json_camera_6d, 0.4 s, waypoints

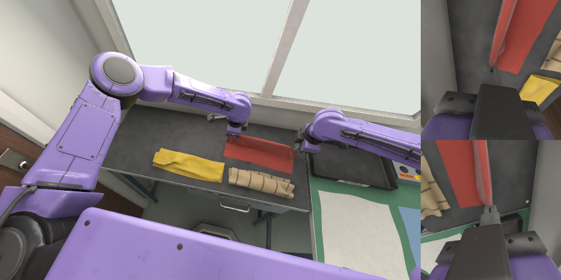R 347 33 689, 4 38 93, 22 -91 36, 2. L 96 -25 734, 4 38 92, -22 90 -36, 3. Base. Head 12 58. Camera 1479, 0 -53 -85
{"right": {"position": [0.347, 0.033, 0.689], "rotation": [-0.975, -0.188, 0.116, 0.218, -0.907, 0.361], "gripper": 0.002}, "left": {"position": [0.096, -0.025, 0.734], "rotation": [0.975, 0.188, -0.121, -0.220, 0.905, -0.365], "gripper": 0.003}, "base": [0.000, 0.000, 0.000], "head": [0.211, 1.013]}

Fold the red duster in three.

{"right": {"position": [0.345, 0.034, 0.681], "rotation": [-0.975, -0.186, 0.119, 0.216, -0.916, 0.339], "gripper": 0.000}, "left": {"position": [0.094, -0.025, 0.728], "rotation": [0.975, 0.190, -0.118, -0.219, 0.918, -0.331], "gripper": 0.000}, "base": [0.000, 0.000, 0.000], "head": [0.210, 1.013]}
